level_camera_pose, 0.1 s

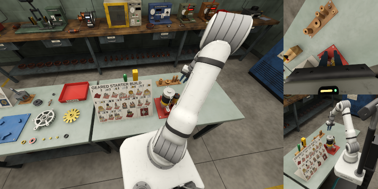R 320 591 582, -21 97 9, 88 23 -41, 20. Base. Head -15 53. Camera 782, 0 80 60, 100 0 0
R580648395479597509588523459020 B500500500 E500500

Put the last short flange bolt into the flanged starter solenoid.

R584652407477597507573522435020
